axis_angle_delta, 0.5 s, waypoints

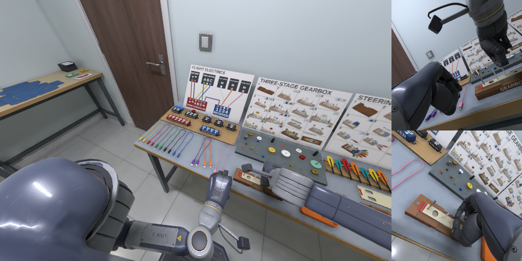R 441 -109 53, 3 -2 -100, 100 -2 3, 0, tips 17 36 106, 19 54 108, 7 45 63, -10 43 56, -22 42 51. L 373 18 70, 76 -7 -65, -65 -9 -75, 0, tips 21 -44 80, 18 -48 125, 6 -43 74, -10 -40 66, -22 -38 60. Base. Camera 106 35 573, 64 31 -70, 43 -90 0

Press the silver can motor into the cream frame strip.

right position: 0.0 0.0 0.0; rotation: 1.00 -0.04 -0.06 0.9; gripper: 0.5; thumb: 0.0 -0.2 0.0; index: -0.1 0.7 0.0; middle: 0.0 -0.2 1.0; ring: 0.0 -0.3 0.9; little: 0.1 -0.3 0.7
left position: 0.0 0.0 0.0; rotation: 0.75 0.61 -0.25 0.3; thumb: 0.1 -0.1 0.1; index: -0.1 -0.1 0.1; middle: 0.0 0.0 0.1; ring: 0.0 0.0 0.0; little: 0.0 0.0 0.1
base: 0.0 0.0 0.0
